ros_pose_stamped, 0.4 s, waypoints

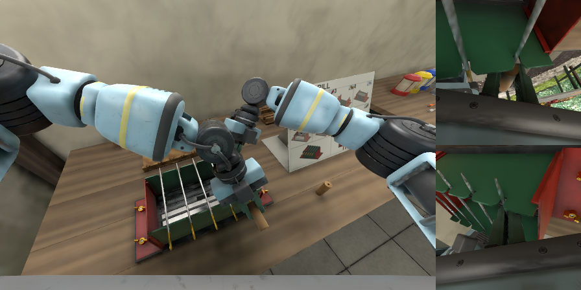R 468 -36 121, -52 34 -78, 31 -78 -54, 4. L 328 -89 113, -33 -46 -82, 34 -87 35, 21. Base. Head 0 47. Camera 198 0 480, 69 0 -73, 0 -100 0
right_pose: {position: {x: 0.4679, y: -0.0362, z: 0.1211}, orientation: {x: -0.917, y: -0.227, z: 0.226, w: 0.239}}
right_gripper: {position: 0.0035}
left_pose: {position: {x: 0.3281, y: -0.0889, z: 0.1127}, orientation: {x: 0.945, y: 0.134, z: -0.207, w: 0.216}}
left_gripper: {position: 0.0208}
base: {forward: 0.0000, left: 0.0000, turn_left: 0.000}
head: {pan: 0.000, tilt: 0.813}

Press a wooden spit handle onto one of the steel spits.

right_pose: {position: {x: 0.4592, y: -0.0388, z: 0.1205}, orientation: {x: -0.916, y: -0.228, z: 0.229, w: 0.238}}
right_gripper: {position: 0.0000}
left_pose: {position: {x: 0.3369, y: -0.0861, z: 0.1135}, orientation: {x: 0.947, y: 0.134, z: -0.202, w: 0.213}}
left_gripper: {position: 0.0000}
head: {pan: -0.002, tilt: 0.811}
